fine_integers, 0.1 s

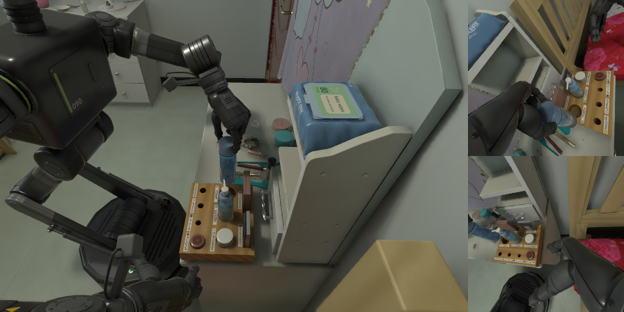R 446 -351 164, -41 67 -62, 87 7 -49, 96, tips 15 -12 123, 21 106 124, 4 106 125, -13 107 122, -28 104 102. L 499 -46 206, 0 0 -100, -82 58 0, 26, tips 15 -17 124, 16 -71 126, 7 -45 63, -10 -42 56, -22 -42 51. Base. Camera 608 -510 639, -14 69 -71, 98 20 0
44607,-35114,16395,-16878,-14799,-1891,9600,1495,-1204,12306,2110,10565,12424,396,10633,12532,-1253,10668,12163,-2814,10436,10222,49937,-4586,20576,-14430,27894,10,2601,1530,-1702,12435,1591,-7140,12559,679,-4466,6264,-1043,-4225,5594,-2188,-4160,5121,0,0,0

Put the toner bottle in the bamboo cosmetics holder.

44617,-35127,16382,-16877,-14799,-1892,9600,1492,-1200,12307,2112,10562,12425,393,10631,12533,-1256,10666,12164,-2816,10434,10224,50202,-7728,19823,-14424,27896,-30,1053,1742,-3999,11932,1757,-4858,11830,679,-4417,6330,-1020,-4216,5602,-2115,-4071,5182,-7,-23,-4
